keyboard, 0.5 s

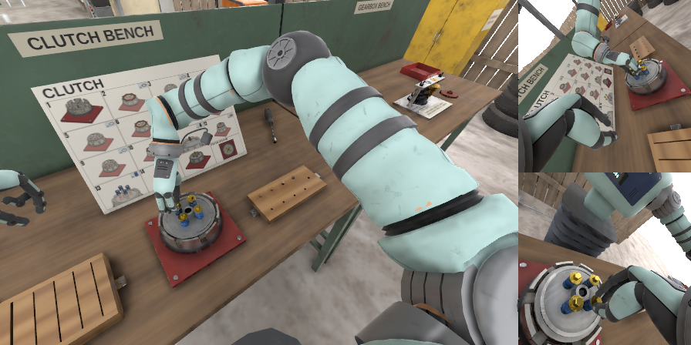R -173 426 309, 0 100 0, -11 0 -99, 7, tips 12 30 104, 20 49 105, 5 50 105. L -362 330 210, 1 100 0, -39 1 -92, 5, tips 13 -27 105, 13 -52 106, 6 -37 62. Base. Head -29 41. Camera 551, 4 71 70, 100 -5 0

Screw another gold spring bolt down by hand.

R> f1 s1 e59 x7 thumb 0 6 -1 index -1 -4 -1 middle 0 -4 0
